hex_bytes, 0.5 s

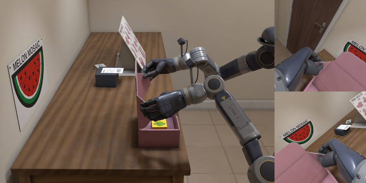R 29 494 1211, -73 43 -53, -59 -1 81, 0, tips 16 44 122, 22 56 124, 4 57 124, -13 57 122, -27 57 109. L 25 493 954, -72 43 55, 61 1 79, 0, tips 16 -45 121, 17 -56 125, 4 -58 124, -12 -59 122, -28 -61 109. Base. Camera 1464, 0 42 91, 100 1 0

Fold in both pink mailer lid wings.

8037E17FF7B07F8824FFF7F77F38098018108078008008007FC80D7FF8008008008018237FE84C7FB7E2FFF8008008007FE7EC80F800800800800800800800800800800800800
